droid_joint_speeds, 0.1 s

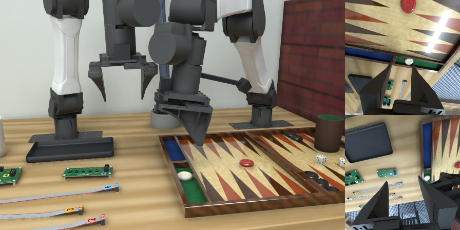R joints 28 12 82 86 88 28, 297 -144 162, -3 2 -100, 0 100 2, 75. L joints 46 39 60 75 84 -46, 370 1 84, -1 -15 -99, 100 -3 0, 50. Camera 978 -170 298, -95 19 -26, 19 98 0

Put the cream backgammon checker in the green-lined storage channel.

done
